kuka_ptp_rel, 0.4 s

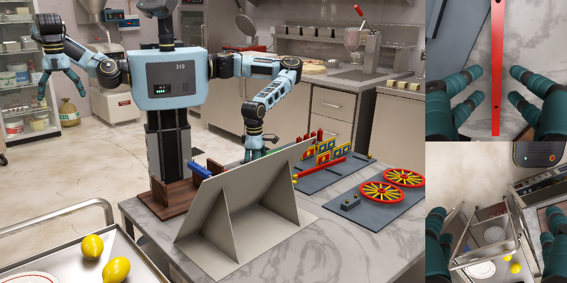R joints 44 131 -20 125 -48 97 104, 263 -394 365, 0 0 -100, 0 100 0, 112, tips 19 -66 131, 19 66 131, -19 66 131, -19 -66 131. L joints 87 66 -108 123 -107 74 19, 389 256 54, 4 5 -100, 77 -64 0, 30, tips 19 23 131, 19 -23 131, -19 -23 131, -19 23 131. Torso joints 717. Base. Camera 1523 -227 645, -90 25 -37, 28 96 -2

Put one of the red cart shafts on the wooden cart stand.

R: PTP_REL {A1 0.13, A2 0.07, A3 0.01, A4 0.11, A5 0.07, A6 0.02, A7 0.04}
L: PTP_REL {A1 -0.55, A2 0.01, A3 -0.03, A4 -0.55, A5 -0.04, A6 -0.60, A7 -0.44}
L: GRIP(30.1)
